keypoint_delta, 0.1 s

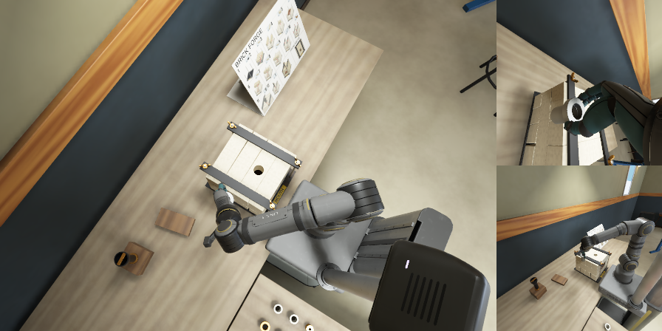R -66 955 153, 14 98 11, -38 -5 92, 42, tips 13 17 104, 18 72 108, 3 71 105. Base. Camera 1243, 0 96 27, 100 0 0

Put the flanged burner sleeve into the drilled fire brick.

R534475541488499513517497490t500523493i500492500m501483496 B500500500
